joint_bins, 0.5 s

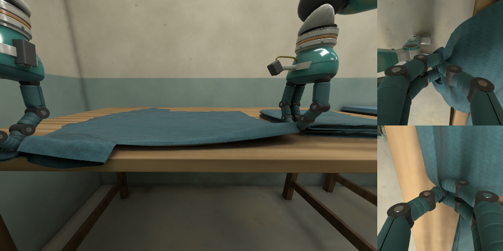R joints 111 84 -73 117 -80 88 -122, 463 -253 48, -4 -1 -100, 100 0 -4, 0, tips 0 -4 146, 12 10 147, -12 9 146. L joints 106 93 -68 133 -71 89 65, 354 255 50, -18 0 -98, 98 -1 -18, 0, tips 0 5 146, 12 -6 146, -12 -6 146. Torso joints 326. Base. Head 0 15. Camera 182 0 116, 97 0 -26, 0 -100 0

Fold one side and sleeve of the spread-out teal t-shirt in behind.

133 139 122 149 134 124 138 0 128 128 128 128 128 128 128 128 128 125 132 129 137 143 131 132 0 128 128 128 128 128 128 128 128 128 128 128 128 128 128 128
